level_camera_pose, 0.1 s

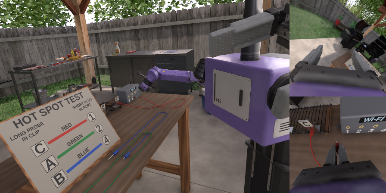R -97 441 1341, -64 74 20, 30 0 95, 12. L 97 43 194, -96 21 -15, -23 -37 90, 94. Base. Camera 515, -3 32 95, 100 9 0
R476610585436574520530500595012 L524511299404521485477463590094 B500500500

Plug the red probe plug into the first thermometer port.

R473613596440574529543499590000
